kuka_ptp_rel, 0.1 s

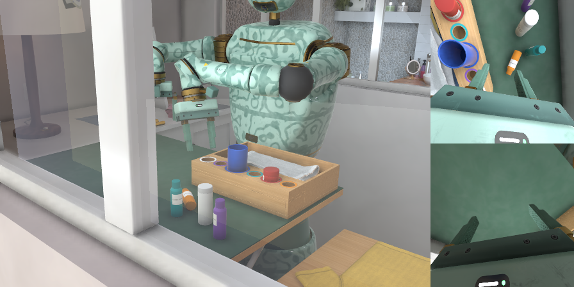R joints 89 51 -81 121 127 -117 53, 404 -208 150, 0 0 -100, -82 57 0, 110. L joints 92 25 -86 97 130 -140 17, 492 152 154, 8 32 -94, 96 -28 -1, 56. Torso joints 348. Base. Camera 1199 1058 517, -61 -73 -30, -77 64 1

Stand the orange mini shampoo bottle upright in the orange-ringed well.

R: PTP_REL {A1 -0.02, A2 0.02, A3 0.01, A4 -0.03, A5 0.00, A6 0.01, A7 -0.06}
R: GRIP(109.7)
L: PTP_REL {A1 -1.40, A2 -1.74, A3 -0.14, A4 -1.90, A5 -2.93, A6 -0.53, A7 -1.89}
